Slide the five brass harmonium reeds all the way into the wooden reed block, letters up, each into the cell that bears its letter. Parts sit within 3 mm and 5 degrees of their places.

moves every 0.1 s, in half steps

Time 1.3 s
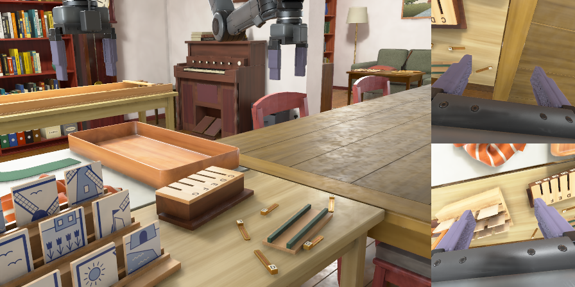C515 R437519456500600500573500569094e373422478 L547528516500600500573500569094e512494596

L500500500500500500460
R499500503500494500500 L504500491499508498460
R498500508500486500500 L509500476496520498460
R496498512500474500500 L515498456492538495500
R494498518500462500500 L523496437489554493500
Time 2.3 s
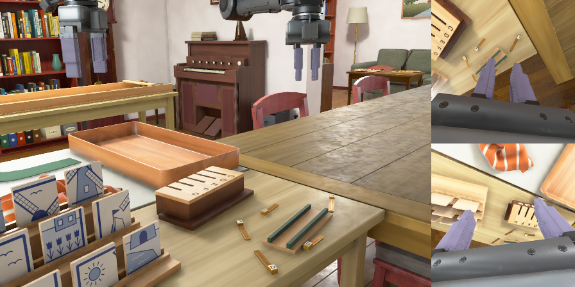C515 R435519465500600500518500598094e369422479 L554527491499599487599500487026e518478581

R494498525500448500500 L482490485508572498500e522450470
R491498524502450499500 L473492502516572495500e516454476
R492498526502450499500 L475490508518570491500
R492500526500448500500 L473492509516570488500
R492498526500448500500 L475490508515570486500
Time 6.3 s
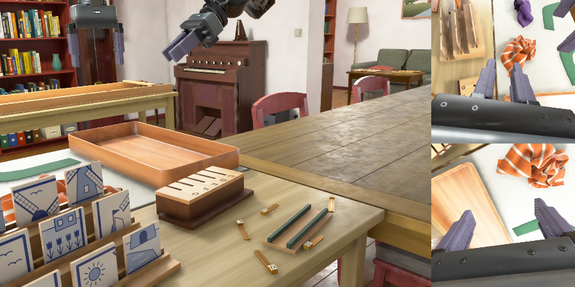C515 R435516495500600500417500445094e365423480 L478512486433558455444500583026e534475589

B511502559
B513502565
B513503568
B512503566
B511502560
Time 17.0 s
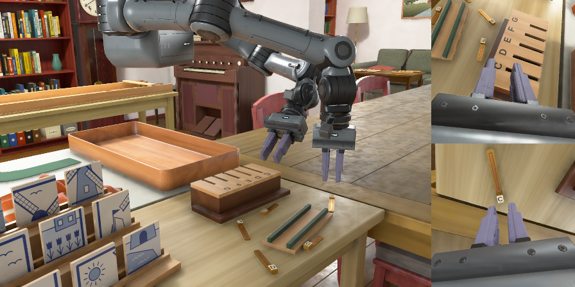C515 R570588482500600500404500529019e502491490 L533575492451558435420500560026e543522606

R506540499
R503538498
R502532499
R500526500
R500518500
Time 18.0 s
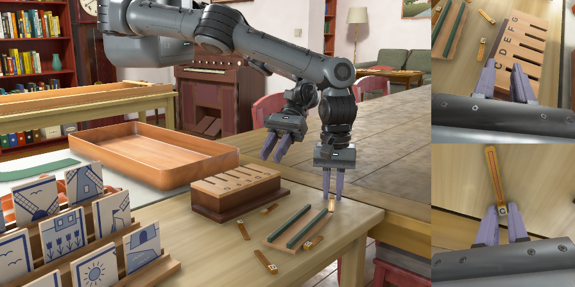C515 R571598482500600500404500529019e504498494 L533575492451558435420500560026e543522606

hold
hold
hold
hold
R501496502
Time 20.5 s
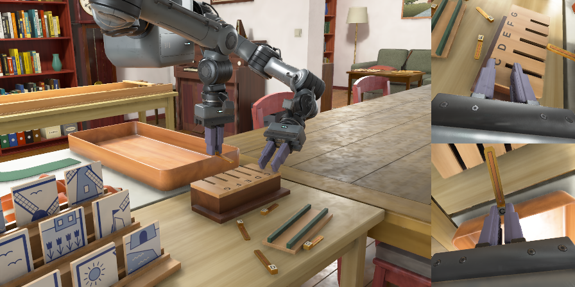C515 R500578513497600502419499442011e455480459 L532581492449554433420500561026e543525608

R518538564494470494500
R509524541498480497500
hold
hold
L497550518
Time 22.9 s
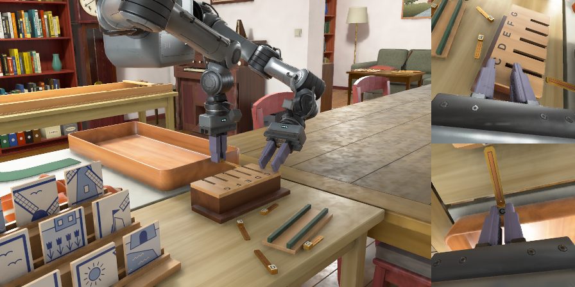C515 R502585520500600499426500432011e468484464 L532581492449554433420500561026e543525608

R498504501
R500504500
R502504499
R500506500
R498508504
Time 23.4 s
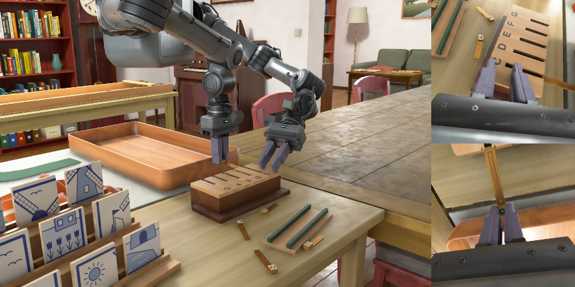C515 R503586518500600499426500432011e467485463 L532581492449554433420500561026e543525608

R499506503499500498500
R502504499
R508500493499500498500
R514498485
R512498488
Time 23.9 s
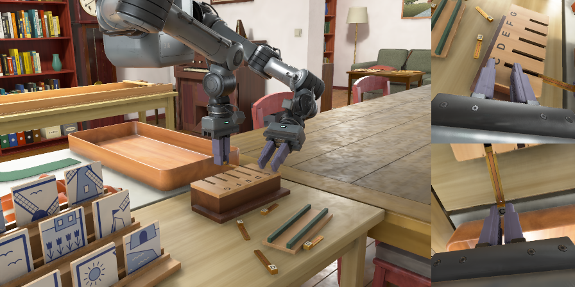C515 R504586517501600499427500432011e467485463 L532581493449554433421500561026e543525608

R509498492496502498500
hold
hold
R510498489
R516498483
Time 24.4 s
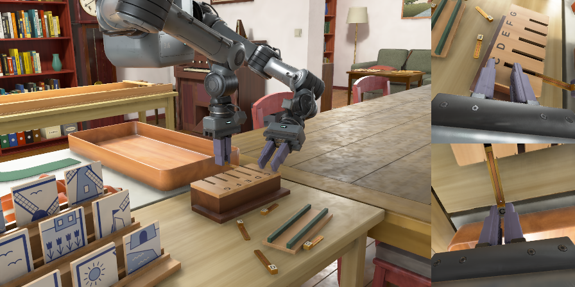C515 R505586516501600499427500432011e467485463 L532581493449554433420500561026e543525608

R522498478e500488500
R525498476
R527498472
R527498472
R531498470
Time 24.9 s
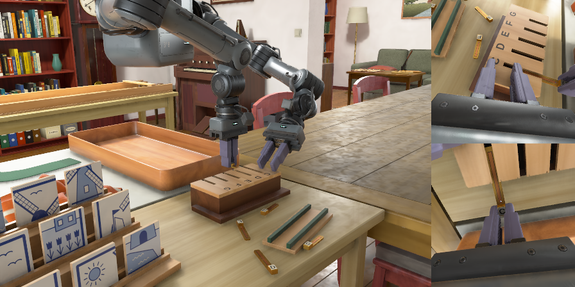C515 R509586511500600500427500432011e466483463 L531581493449554433421500561026e543525608

R531498470
R527500472
R522500478
R519500481
R517500482
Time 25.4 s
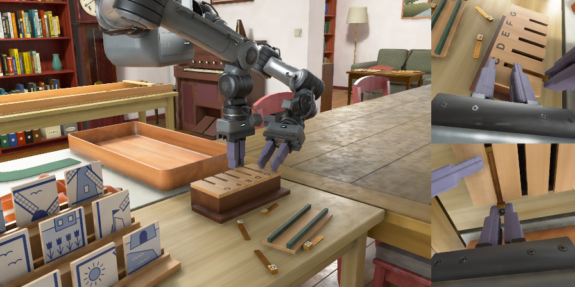C515 R514586507500600499426500432011e466483463 L531581493449554433420500561026e543525608

hold
hold
R503502498499500498500
R498502504
R497502507500500500500
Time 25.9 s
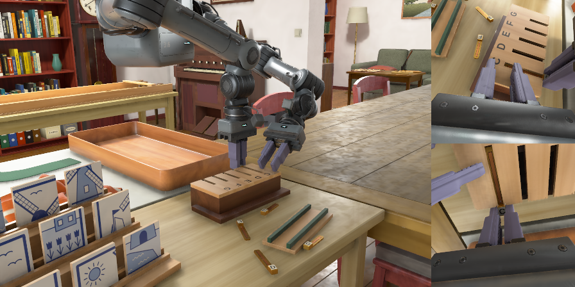C515 R514586506501600499426500432011e466483463 L532581492449554433420500561026e543525608

hold
hold
hold
R497502507500500500516
hold
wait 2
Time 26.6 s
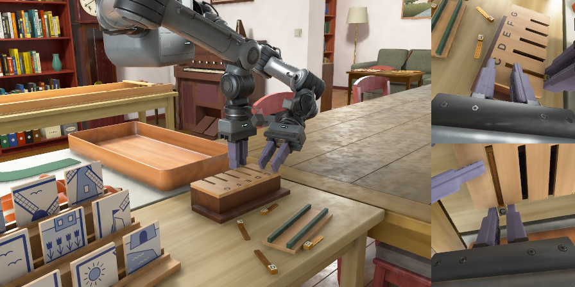C515 R515586506500600499426500432023e466483463 L532581492449554433420500561026e543525608

R496504505
hold
R494502506
R494494506
R495488503
R497482490499502498500
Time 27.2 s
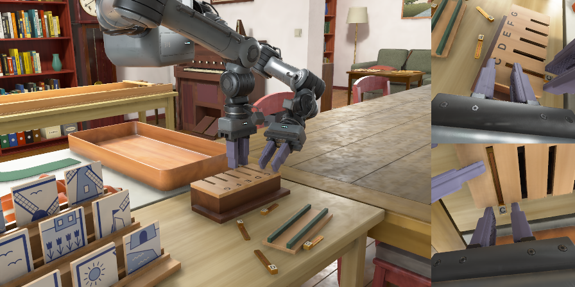C515 R514584506500600499426500432027e465482463 L532581492449554433420500561026e543525608

R500478472498504497500
R505482443494506494500
R506490417490508492500
R505496401488510491500e450492486
R507500393488510491500e451494488
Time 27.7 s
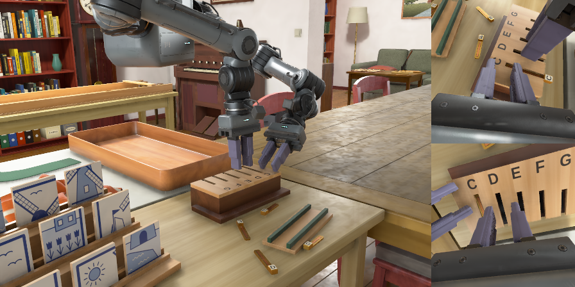C515 R517580487507599492422500437027e455480459 L532581492449554433420500561026e543525608

R508504390488512491500e460502492
R507508388487514489500e465506493
R507510388487514489500
R507510388485512490500
R507512388485514490500
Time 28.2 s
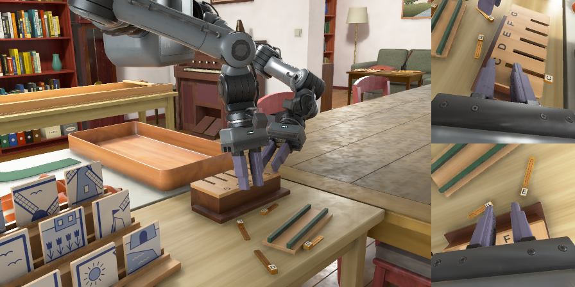C515 R520581454514597478415500447027e445481457 L532581492449554433420500561026e543525608

R507512388485514490500
R508512390486514492500
R507512388484514493500e511506503
R510512389484514493500e520510502
R508510390484512493500e516522500
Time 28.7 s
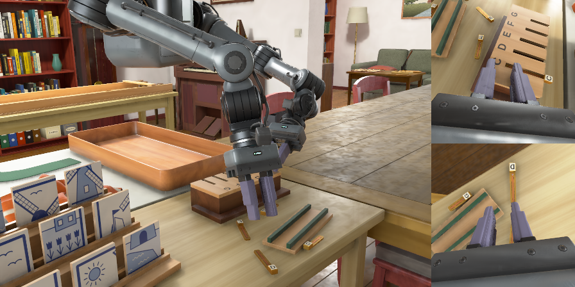C515 R523583422516591463409500459027e446484457 L532581492449554433420500561026e543525608

R507512395484512493500e523522503
R505514404484512493500
R505510427488508496500
R503508454493506497500
R502508480496502498500
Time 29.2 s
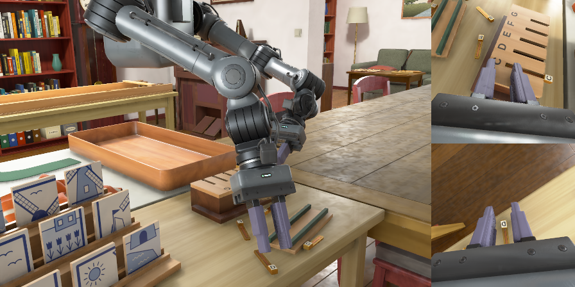C515 R525585397516586451405500468027e453489459 L532581492449554433420500561026e543525608

hold
hold
hold
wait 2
R495506508
R495508508
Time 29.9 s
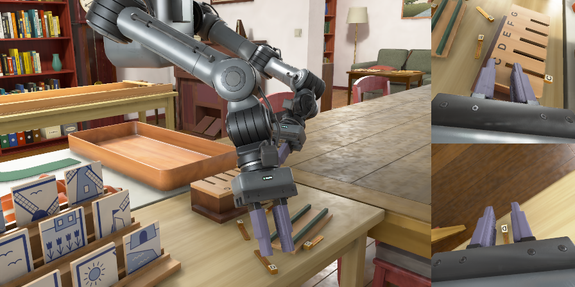C515 R525585396517585450405500468027e453489459 L532581492449554433420500561026e543525608

hold
hold
hold
R496514512
R495526519500502500500
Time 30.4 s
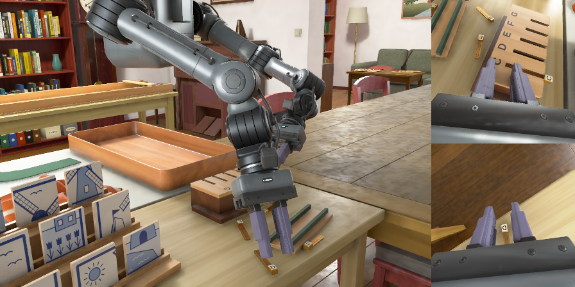C515 R525587397517585450405500468027e453490459 L532581492449554433420500561026e543525608

R495538526
R496542528
R496540524
R496532516
R495526510501502502500
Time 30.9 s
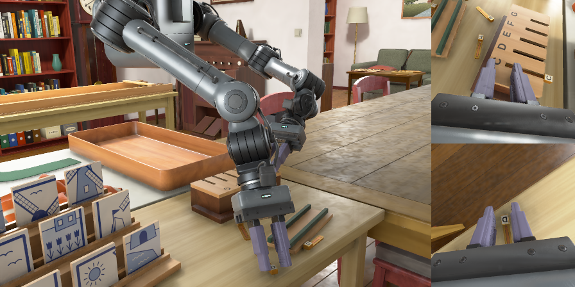C515 R525595402516585450405500469027e455494460 L532581492449554433420500561026e543525608

R494518506
hold
R494508506
hold
hold
R494508506500500500473
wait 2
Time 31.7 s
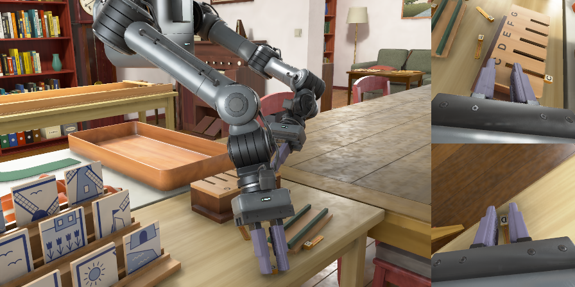C515 R525596401516585450405500469014e456495460 L532581492449554433420500561026e543525608

R497508507
hold
hold
R495504508
R495496508
R493484519503508501500
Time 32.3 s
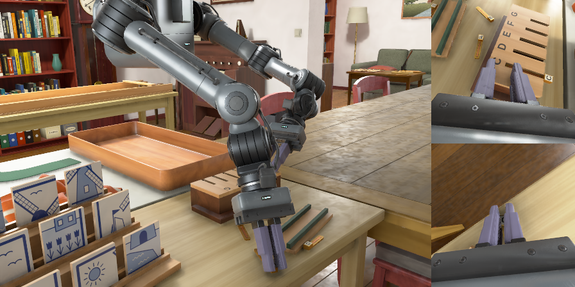C515 R525595402516585450405500470011e456494460 L532581492449554433420500561026e543525608

R483472538507524503500
R476462561511542503500
R469460584513558502500e518474503
R466458598514568501500
R465460605514572501500
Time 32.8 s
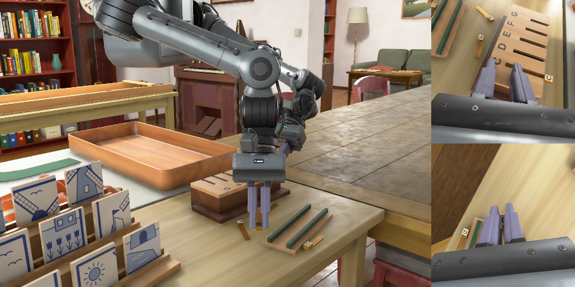C515 R519584421494590457402501517011e457489460 L532581492449554433420500561026e543525608

R466468610512574500500e536478509
R467474611509574499500e542460515 Le491508494
R467480616504576500500e545454517 Le493506492
R465486617503576501500e548452522
R467488618502576503500e541454522
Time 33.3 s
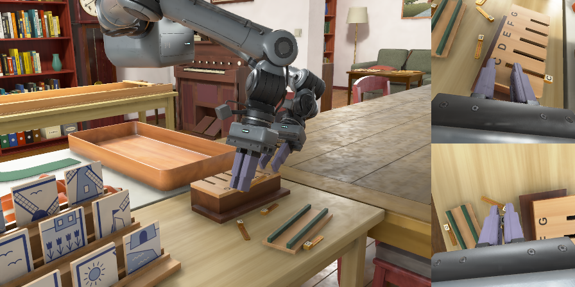C515 R511577450471592474435501576011e467479464 L532581492449554433420500561026e543525608

R468488620504578502500e533462520
R469488622501578502500e520472514
R470488621501578502500e512466512
R470490621501578502500e501472506
R472494620502576503500e487498494
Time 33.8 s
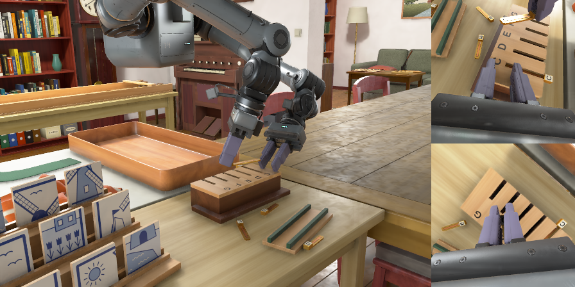C515 R505573481461592499502501600011e472470467 L532581492449554433420500561026e543525608

R470504616504574507500e479528485
R467516611506574510500e475540482
R466526607507572512500e474542483
R469532599508566514500
R473530582509556511500
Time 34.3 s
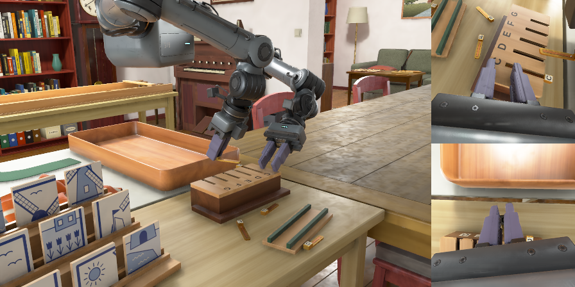C515 R497578508461588529561501579011e466479463 L532581492449554433420500561026e543525608

R477524563510542508500
R485514542508526505500
R492506521504512502500
hold
hold
hold
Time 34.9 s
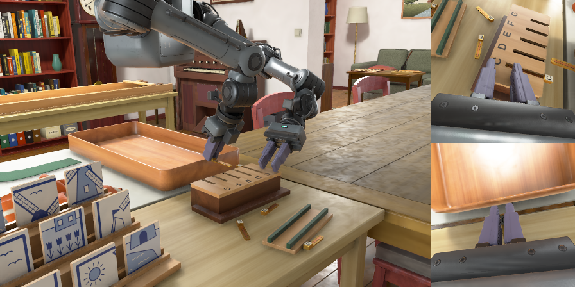C515 R495580514465585539574500568011e461484461 L532581492449554433420500561026e543525608

hold
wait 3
R497514502500500500500
R501522497
R503518498
R504508500
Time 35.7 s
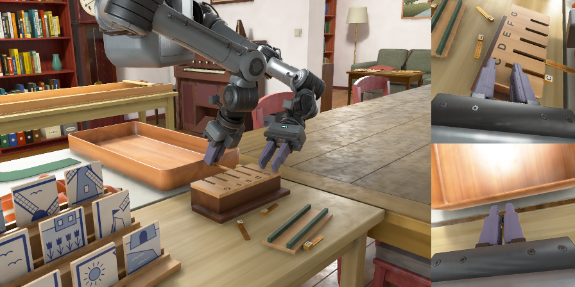C515 R496583513465585539574500568011e462486461 L532581492449554433420500561026e543525608

R501506502
R497508502
R498508501499500498500
R503504498
R509500492497500499500
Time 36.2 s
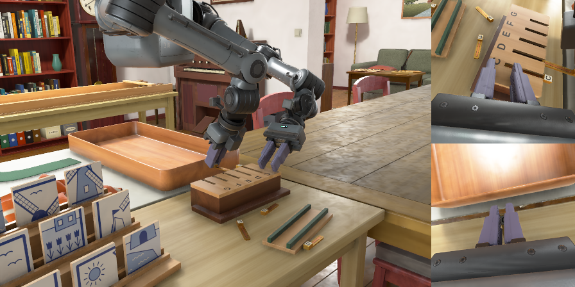C515 R497584512465586538574500568011e463486461 L532581492449554433420500561026e543525608

R516500483
R521500480
R523498477498502497500
R525498476
R526500473e512488504
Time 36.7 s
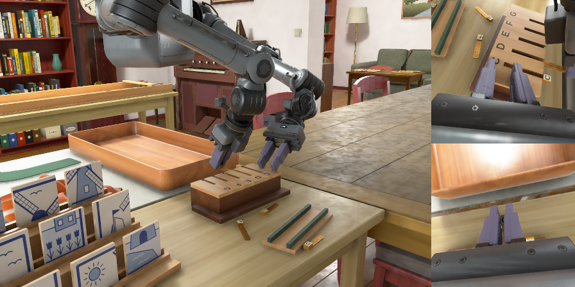C515 R501584508464585539574500568011e465486462 L531581493449554433420500561026e543525608

R529500471
R531500467
R533500466
R531500470
R523500477
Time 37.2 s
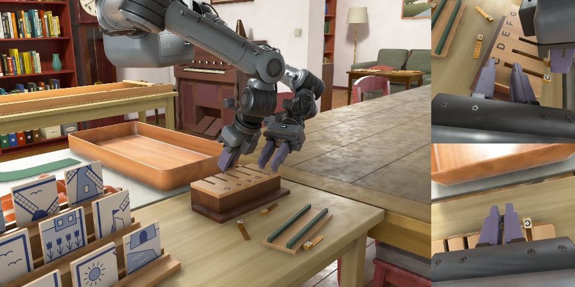C515 R506584502464585539574500568011e469484464 L532581493449554433420500561026e543525608

R517500482
R512500488
hold
R503502498496500498500
R499500503499500498500
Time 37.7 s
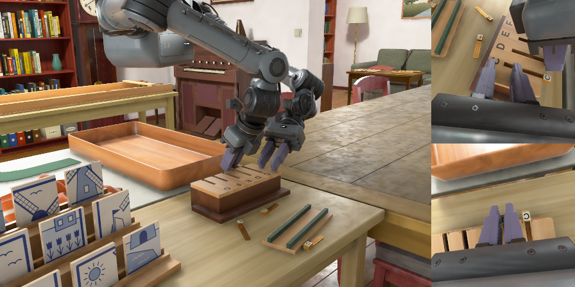C515 R507584501464585539574500568011e470484464 L532581493449554433420500561026e543525608

hold
hold
hold
R499502503500500500516
hold
hold
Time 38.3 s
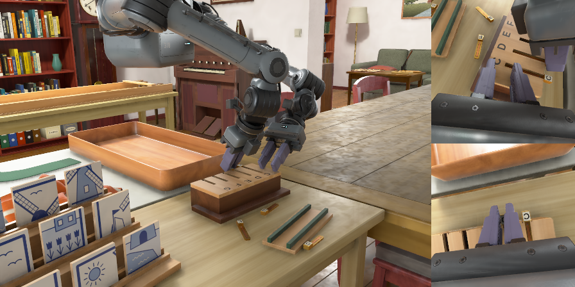C515 R507584501464585539574500568011e470484464 L532581492449554433420500561026e543525608

hold
hold
hold
R494498506 L497536514
R494490506 L500514507
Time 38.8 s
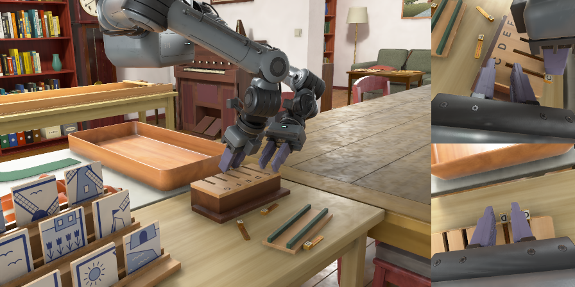C515 R507584501465585539574500568027e469484464 L532581492449555433420500560026e543525608

R497480502500494500500 L500500500
R496472493500482500500 L499492498
R498470480500464500500e531464516 L508484498500498500500
R497472469500446500500e552446532 L526480496493496504500
R499478461500432500500e560444541 L535482495490492506500
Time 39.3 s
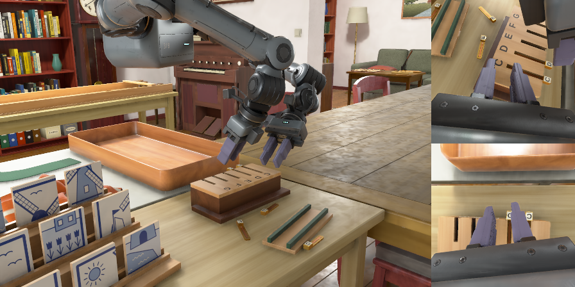C515 R506576497456585528554500584027e475476468 L534578492451556433419500559026e544523608

R501484455499424498500e556456543 L533486496490492506500
R504492453499422498500e551468542 L520494498491494505500
R508498451498420501500 L508498498
R512502451500420500500
R516504453499420498500
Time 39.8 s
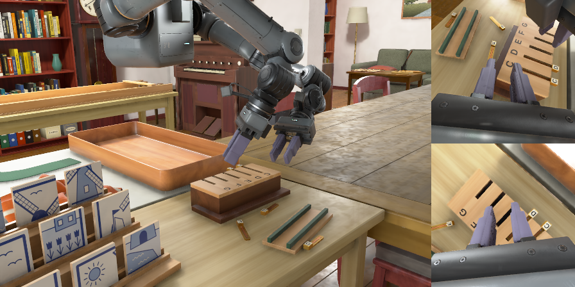C515 R508574484449586492483500599027e488467478 L539576491452550428417500555026e545524609

R518506452499418498500
R521506454500420500500
R522506456502420499500
R528504457502420499500
R529500459502422499500
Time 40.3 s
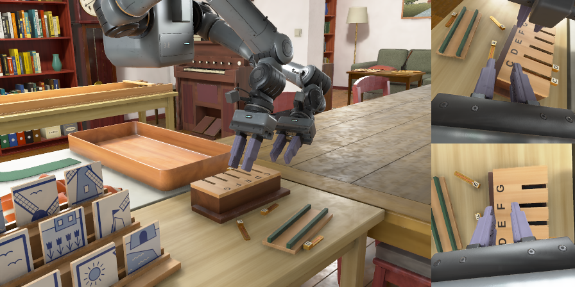C515 R514575472470587460419500559027e488462481 L539576491452550428417500555026e545524609

R532500464500426500500e471490480
R529500471499436498500e461506467
R523500479500454500500e460510466
R512500486500472500500e471510475
R506500494500488500500
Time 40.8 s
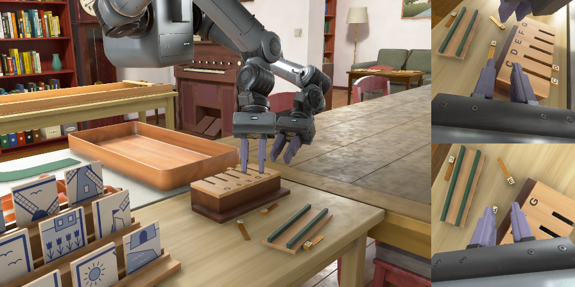C515 R521575464494587450401500512027e480462474 L539576491452550428417500555026e545524610

hold
hold
hold
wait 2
R501500497
R504500495
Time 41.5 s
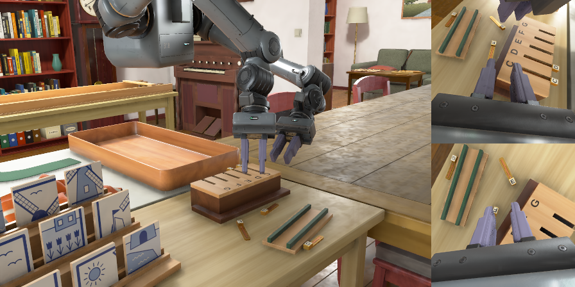C515 R521575464494587450401500511027e480463474 L539576491452550428417500555026e545524609

hold
hold
hold
B498497502
B493489508
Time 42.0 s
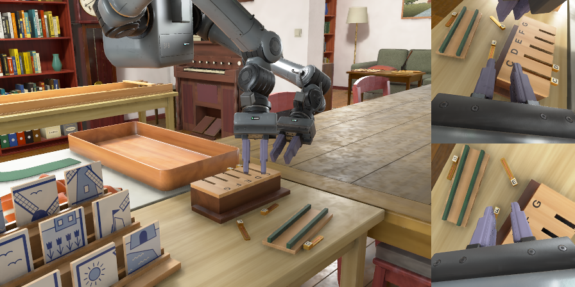C515 R522575464495587450401500510027e480463474 L539576491452550428416500555026e544524609

R496500498 B487478517
B480467525
B475458532
B472452536
B470448540
